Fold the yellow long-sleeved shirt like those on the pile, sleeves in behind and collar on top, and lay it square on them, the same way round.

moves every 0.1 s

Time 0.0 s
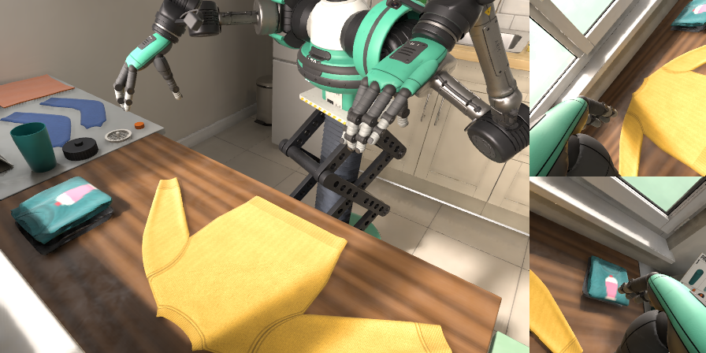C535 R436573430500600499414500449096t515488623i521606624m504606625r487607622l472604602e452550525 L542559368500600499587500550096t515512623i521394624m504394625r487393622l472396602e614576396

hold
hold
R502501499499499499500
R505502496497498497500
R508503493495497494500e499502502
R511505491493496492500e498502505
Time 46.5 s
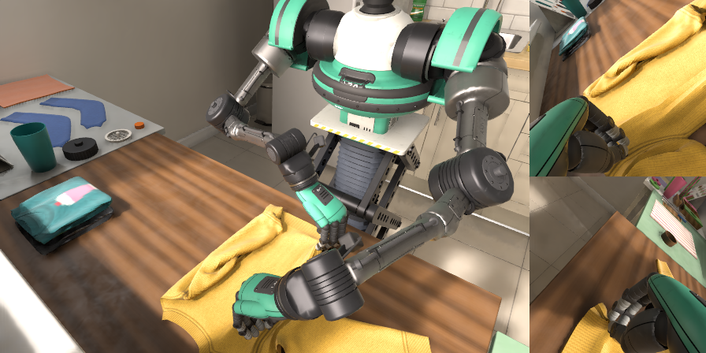C535 R531631380500600500578500437000t515544622i520557626m504554624r488551622l472553610e473601466 L500629329500600500580500440000t515456624i521446627m504449626r488449621l473448609e582582362

Rm501493497r500499500 Lt501488496i499509496m500504498l500499500
Rt504524488i500481492m500493497 Lt501495498i500505498m500502499
Lt501498499i499504498m500501499
Rl500499500 Lt500499499i499504498
Rr500499500 Li500504499
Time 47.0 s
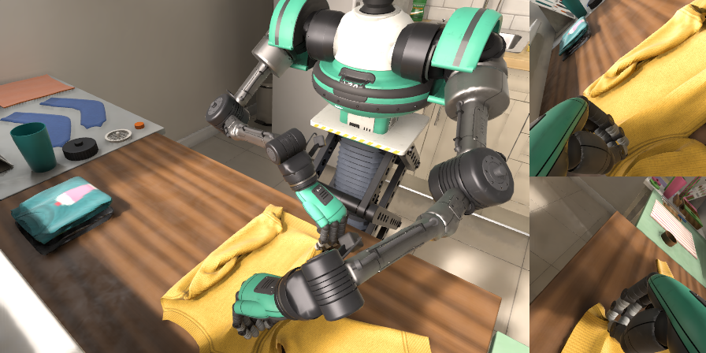C535 R531631380500600500578500437000t516544622i523557626m504553624r488550622l472552610e473601466 L500629329500600500580500440000t515455624i521446626m504449625r488449621l473447609e582582362

Rm501494497
Li500504499
L501499500t500498499i499503499l500499500
L503499499t500502500i500500499m500497500r500497500l500496500
L505499498500501500500t500506500i500497499m500496500r500495500l500495500
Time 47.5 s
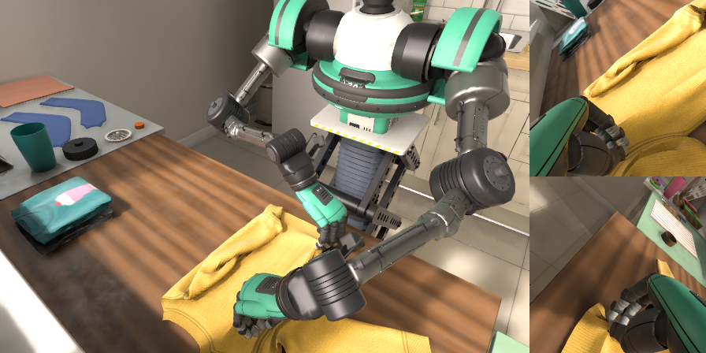C535 R531631380500600500578500437000t516544622i523557626m504553624r488549622l472551610e473601466 L500629329500600500580500440000t515456623i522446626m504448625r488449621l473446609e583582362

L506499498t500513501i500493500m500490501r500490500l500492500
L506499497500501500500t500507500i500496500m500496500r500495500l500496500
L505499498t500508500i500493500m500493500r500493500l500493500
L505499498t501503501i499497500m500497500r500496500l500496500
L505500499500501500500t501508501i499492500m500491500r500492500l500491500
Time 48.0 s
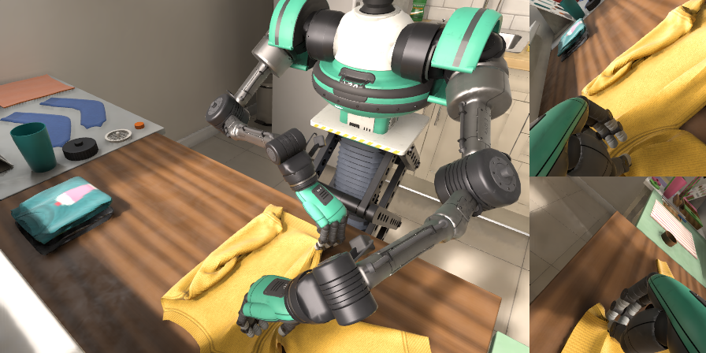C535 R531631380500600500578500437000t516544622i523557626m505553624r488549622l472551610e473601466 L503628328500600500579500438016t515469624i521438625m504438625r488437621l473436609e585582361

L504500499t500504500i500496500m500496500r500496500l500496500
L504499499t500508500i500492500m500492500r500493500l500492500
L504499499t500502500i500498500m500498500r500498500l500498500
L504499499t500506500i500494500m500494500r500494500l500494500
L504500500500501500500t500503500i500498500m500498500r500497500l500497500
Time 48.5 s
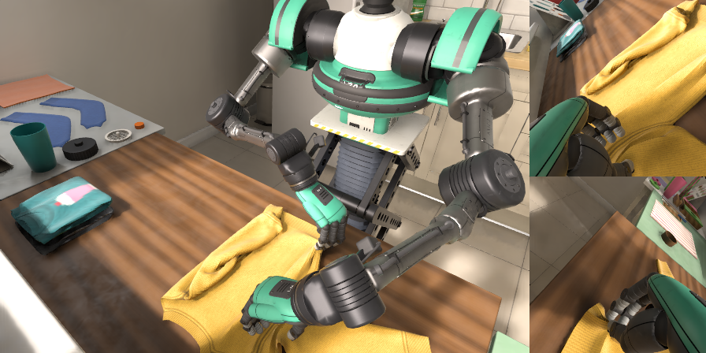C535 R531631380500600500578500437000t516544622i523557626m505553624r488549622l472551610e473601466 L505628327500600500578500438033t515477624i521429625m504429625r488429621l472427609e586582361

L503500500t500508500i500492500m500493500r500492500l500492500
L503499500t500503500i500497500m500497500r500498500l500498500
L503499500t500505500i500495500m500494500r500495500l500495500
L503501500i500497500
L502503501t500503500
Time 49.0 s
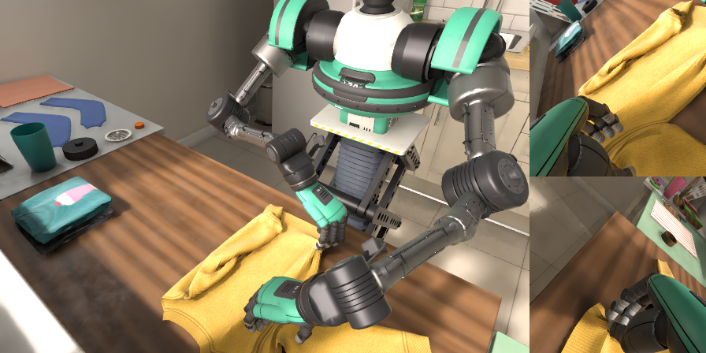C535 R531631380500600500578500437000t516544622i523557626m505553624r488549622l472551610e473601466 L507629327500600500578500437046t515484624i521422625m504422625r487422621l472420609e588583361

L502505501
L502507501
L502507501
L501506500
L500505500
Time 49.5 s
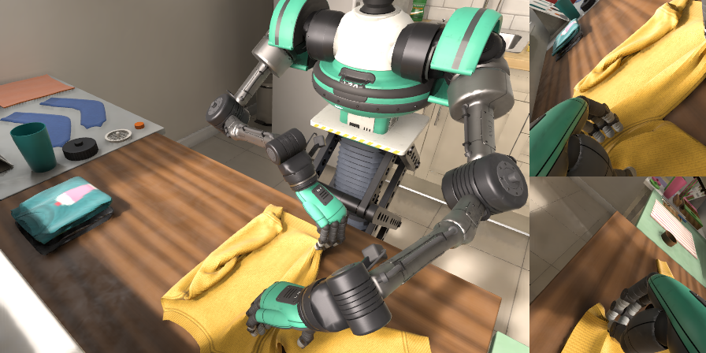C535 R531631380500600500578500437000t516544622i523557626m505553624r488549622l472551610e473601466 L508632327500600500578500437048t515484624i521422625m504421625r487422621l472419609e588584361

L500504500
L500504500
L500504501
L500504501
L500503500
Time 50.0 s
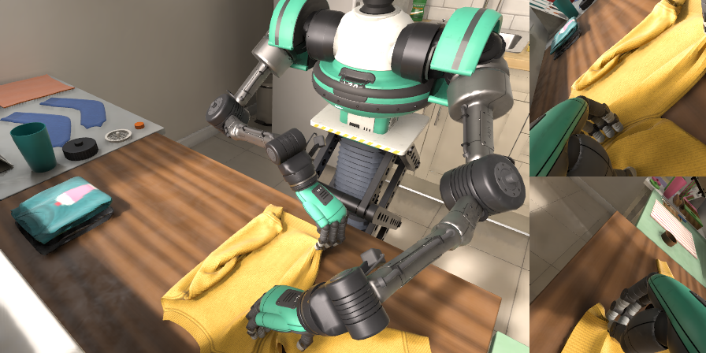C535 R531631380500600500578500437000t516544622i523557626m505553624r488549622l472551610e473601466 L508634327500600500578500437048t515484624i521422625m504421625r487422621l472419609e588585362

L500502500
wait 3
Lt500498500i500501500r500503500l500503500
L500502501t501492499i500504500m500502500r500506500l500506500
L499502501t501483497i500508499m500504499
Lt502474494i499513498m500507499
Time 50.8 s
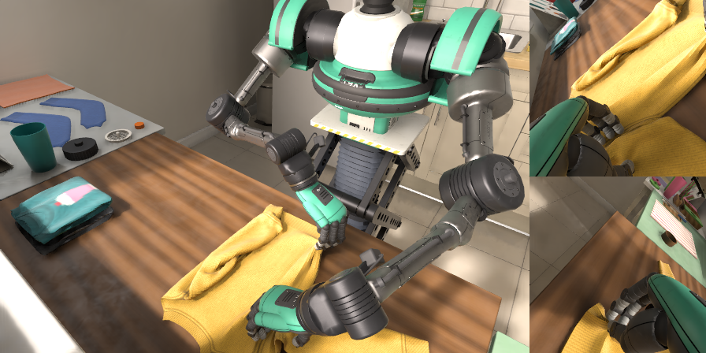C535 R531631380500600500578500437000t516544622i523557626m505553624r488549622l472551610e473601466 L507635328500600500578500437032t516473623i521428625m504424624r488427621l472425609e588585362

L500501501t502473492i499516497m500509499r500503500l500503500
L500501501t502481494i500513497m500509499r500505500l500505500
R500499500 L499501501t501491498i500509498m500507499r500507500l500507500
L499500501t500498501i500506499m500505500r500507500l500507500
L499500501t499501501i500505499r500506500l500506500
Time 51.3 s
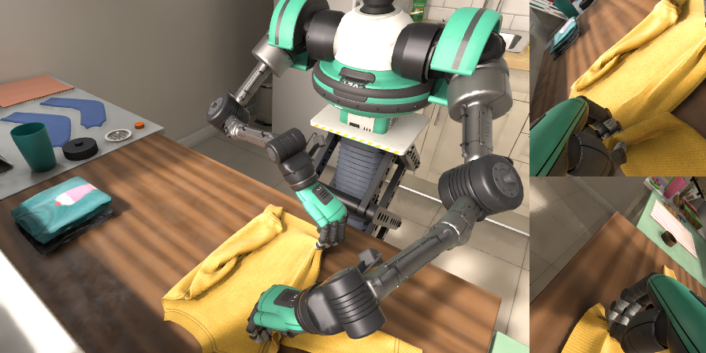C535 R531631380500600500578500437000t516544622i523557626m505553624r488549622l472551610e473601466 L507635328500600500578500437003t517455619i521439624m504436624r488435622l472433609e587585362

L499500501t499501501i500504499r500504500l500505500
L499500501t499501501i500503500m500502500r500503500
L499500501t500499500i500504500r500502500
L499500501t501494498i500506499m500503500r500502500l500502500
Lt501490496i500508497m500504499r500502500
